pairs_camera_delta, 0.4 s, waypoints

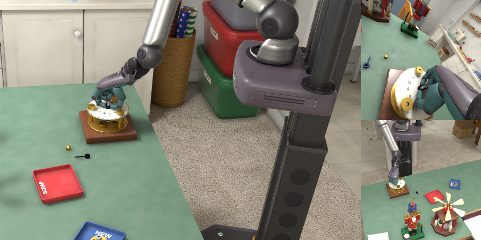R -231 -37 1692, -13 83 54, -97 -22 11, 6, tips 18 30 106, 19 59 108, 6 44 74, -10 40 66, -21 39 59. Base. Camera 977, 11 -84 -54

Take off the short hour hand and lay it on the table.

position x=+1 y=-1 z=-1 rotation rx=+0.0 ry=+0.0 rz=-0.1 grip=-5 thumb thumb_x=+0 thumb_y=+3 thumb_z=-1 index index_x=+0 index_y=-4 index_z=-2 middle middle_x=+0 middle_y=+0 middle_z=-3 ring ring_x=+0 ring_y=+0 ring_z=-3 little little_x=+0 little_y=+0 little_z=-2
